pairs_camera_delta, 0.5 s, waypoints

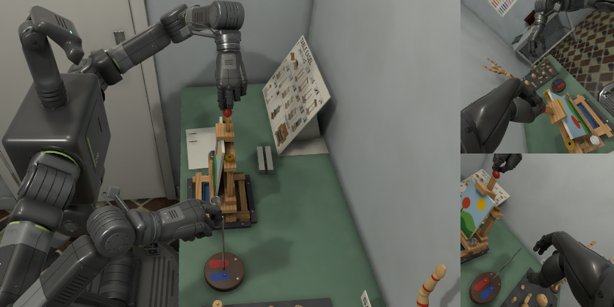R -62 163 844, 38 50 78, 80 -60 0, 46, tips 15 16 124, 24 77 125, 6 77 125, -10 40 66, -21 39 59. L -12 -127 1010, 3 72 70, -6 -70 72, 0, tips 15 -44 123, 24 -49 125, 5 -44 121, -10 -40 59, -21 -40 54. Base. Camera 1021, 0 -71 -71

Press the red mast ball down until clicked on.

R: position x=+1 y=+0 z=+0 rotation rx=-0.1 ry=+0.0 rz=+0.0 grip=-1 index index_x=+0 index_y=+0 index_z=+0 middle middle_x=+0 middle_y=+0 middle_z=+0 ring ring_x=+0 ring_y=+0 ring_z=+0 little little_x=+0 little_y=+0 little_z=+0 | L: position x=+0 y=+6 z=+7 rotation rx=+0.5 ry=-0.3 rz=+0.3 grip=+1 thumb thumb_x=+1 thumb_y=-4 thumb_z=-1 index index_x=-2 index_y=+3 index_z=-1 middle middle_x=+2 middle_y=-3 middle_z=+3 ring ring_x=+0 ring_y=-1 ring_z=+2 little little_x=+0 little_y=+0 little_z=+2 | base forward=+0 left=+0 turn_left=+0.0
